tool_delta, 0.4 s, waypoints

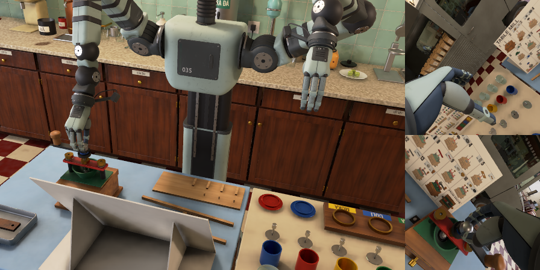R -320 572 885, 1 100 1, -21 1 -98, 18, tips 11 23 104, 20 54 106, 5 54 105, -9 36 47. L 261 331 761, 0 100 0, 25 0 97, 81, tips 13 10 103, 18 -89 104, 3 -89 105, -11 -90 102. Base. Camera 776, 3 51 86, 100 -6 0

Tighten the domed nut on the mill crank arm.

R501500500500500583485t505521493i498490497m499491496r500500500 L500500500500500500500 B500500500
